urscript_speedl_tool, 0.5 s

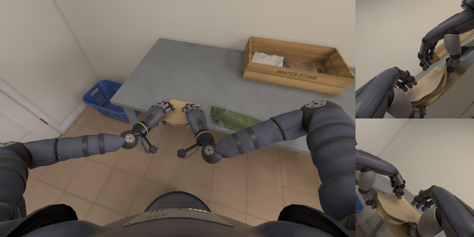R 39 522 378, -22 68 70, -21 -73 65, 43, tips 15 18 124, 21 76 126, 4 76 126, -13 76 122, -28 77 110. L -42 542 398, 47 67 57, -43 74 -52, 52, tips 15 -14 125, 21 -82 126, 4 -82 126, -13 -80 122, -27 -81 109. Base. Head 0 55. Camera 553, 0 82 57, 100 0 0

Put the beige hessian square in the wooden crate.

speedl(in_tool([0.000, 0.000, 0.000, 0.00, 0.00, 0.00]), a=5) # right
rq_move(142) # right
set_thumb([0.000, 0.000, 0.000]) # right
set_index([0.000, 0.000, 0.000]) # right
set_middle([0.000, 0.000, 0.000]) # right
set_ring([0.000, 0.000, 0.000]) # right
set_little([0.000, 0.000, 0.000]) # right
speedl(in_tool([-0.004, -0.028, -0.021, -0.02, 0.04, 0.04]), a=5) # left
rq_move(148) # left
set_thumb([0.000, -0.011, 0.000]) # left
set_index([0.000, 0.008, 0.001]) # left
set_middle([0.000, 0.005, 0.000]) # left
set_ring([0.000, 0.007, 0.000]) # left
set_little([0.000, 0.007, 0.000]) # left
set_base([0.000, 0.000, 0.000])
set_head([0.00, 0.00])
